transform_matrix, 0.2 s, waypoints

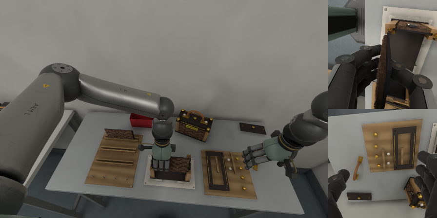R 393 -347 269, 1 1 -100, 0 100 1, 108, tips 0 -64 145, 23 62 147, 0 62 147, -23 62 147. L 388 39 164, -23 0 -97, 97 3 -23, 1, tips 0 12 145, 23 -7 147, 0 -8 147, -23 -8 146. Base. Camera 134 5 827, 66 6 -75, 9 -100 0
right matrix: -1.000 0.000 0.007 0.393 0.000 1.000 0.006 -0.347 -0.007 0.006 -1.000 0.269; gripper: 0.108; thumb: 0.000 -0.064 0.145; index: 0.023 0.062 0.147; middle: 0.000 0.062 0.147; ring: -0.023 0.062 0.147
left matrix: -0.025 0.972 -0.232 0.388 1.000 0.025 0.000 0.039 0.006 -0.232 -0.973 0.164; gripper: 0.001; thumb: 0.000 0.012 0.145; index: 0.023 -0.007 0.147; middle: 0.000 -0.008 0.147; ring: -0.023 -0.008 0.146
base: 0.000 0.000 0.000

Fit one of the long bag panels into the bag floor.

left matrix: -0.022 0.974 -0.226 0.388 1.000 0.022 0.001 0.039 0.006 -0.226 -0.974 0.158; gripper: 0.000; thumb: 0.000 -0.014 0.131; index: 0.023 0.010 0.138; middle: 0.000 0.010 0.138; ring: -0.023 0.008 0.138
